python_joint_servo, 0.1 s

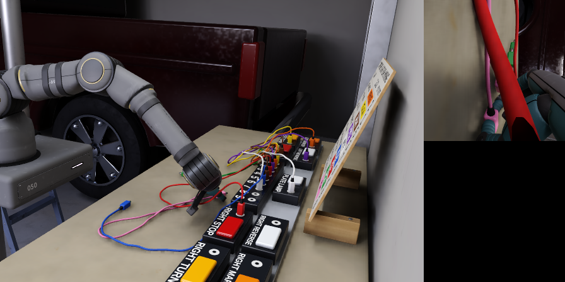R joints -14 69 -18 65 -101 -82 -8, 556 205 4, 41 59 -70, -77 64 9, 4, tips 14 26 91, 15 49 93, 5 36 63. Torso joints 565. Base. Camera 834 -661 432, -32 90 -29, 93 35 6
arm.servo_j([-0.249, 1.198, -0.313, 1.129, -1.763, -1.427, -0.132])
arm.gripper.move(0.004)
arm.move_thumb(0.014, 0.026, 0.091)
arm.move_index(0.015, 0.049, 0.093)
arm.move_middle(0.005, 0.036, 0.063)
torso.move(0.565)
base.move(0.000, 0.000, 0.000)

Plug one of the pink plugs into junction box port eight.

arm.gripper.move(0.001)
arm.move_thumb(0.016, 0.038, 0.084)
arm.move_index(0.018, 0.038, 0.085)
arm.move_middle(0.005, 0.036, 0.060)
